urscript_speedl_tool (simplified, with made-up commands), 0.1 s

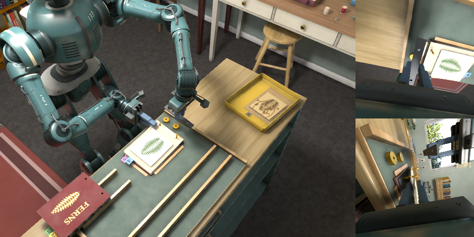R -100 1031 836, 79 9 -61, 7 -100 -6, 15. L 5 970 837, -12 99 10, -64 0 -77, 20. Base. Camera 1085, 0 76 65, 100 0 0

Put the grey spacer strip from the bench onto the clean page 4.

right: speedl(in_tool([0.000, 0.003, 0.000, 0.27, 0.00, 0.02]), a=5)
right: rq_move(221)
left: speedl(in_tool([-0.021, 0.011, 0.044, -0.03, 0.22, 0.00]), a=5)
left: rq_move(216)
set_base([0.000, 0.000, 0.00])
